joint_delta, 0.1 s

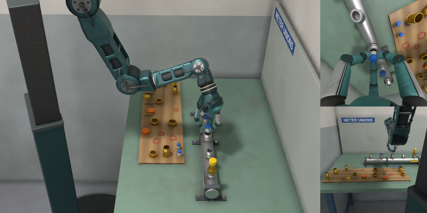R joints 22 17 94 -31 -84 -132, 458 -215 956, 0 0 -100, -26 96 0, 16, tips 0 -17 152, 14 8 152, -14 8 152. Torso joints 811. Base. Camera -158 -1288 1960, 29 75 -60, 93 -36 0

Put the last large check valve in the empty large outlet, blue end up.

R500499491499509506485t500513494i484491491m515491491 B500500500
